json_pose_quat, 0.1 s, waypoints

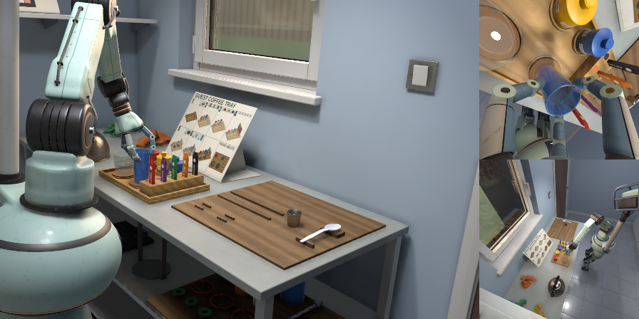R 386 341 113, 26 -27 -93, 22 -92 33, 51, tips 0 -33 146, 29 17 146, -30 17 146. Base. Camera -398 -1020 560, 64 71 -28, 75 -66 5
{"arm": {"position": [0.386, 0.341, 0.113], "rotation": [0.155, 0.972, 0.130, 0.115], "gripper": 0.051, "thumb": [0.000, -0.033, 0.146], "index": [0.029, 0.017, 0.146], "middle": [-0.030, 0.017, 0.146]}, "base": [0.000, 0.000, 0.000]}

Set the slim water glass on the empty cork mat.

{"arm": {"thumb": [0.000, -0.035, 0.146], "middle": [-0.031, 0.017, 0.146]}}
